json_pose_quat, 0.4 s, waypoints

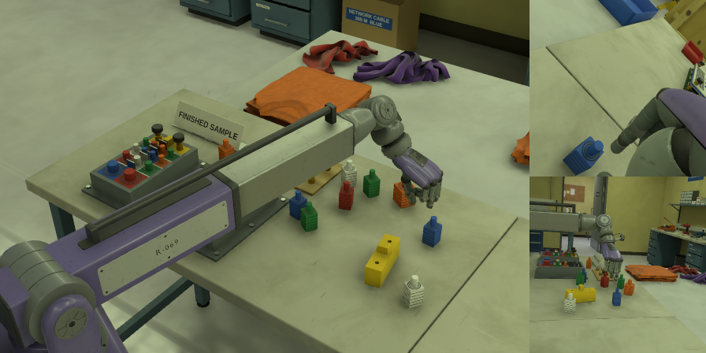R 865 46 113, -1 0 -100, 54 -84 0, 7, tips 15 29 122, 15 66 123, 6 36 87, -9 32 78, -18 32 70. Base. Camera -58 -935 1115, 39 72 -58, 87 -50 -3
{"arm": {"position": [0.865, 0.046, 0.113], "rotation": [0.001, 0.959, 0.284, -0.003], "gripper": 0.007, "thumb": [0.015, 0.029, 0.122], "index": [0.015, 0.066, 0.123], "middle": [0.006, 0.036, 0.087], "ring": [-0.009, 0.032, 0.078], "little": [-0.018, 0.032, 0.070]}, "base": [0.000, 0.000, 0.000]}

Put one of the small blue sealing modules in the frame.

{"arm": {"position": [0.887, 0.026, 0.095], "rotation": [0.000, 0.959, 0.284, 0.000], "little": [-0.018, 0.033, 0.070]}}
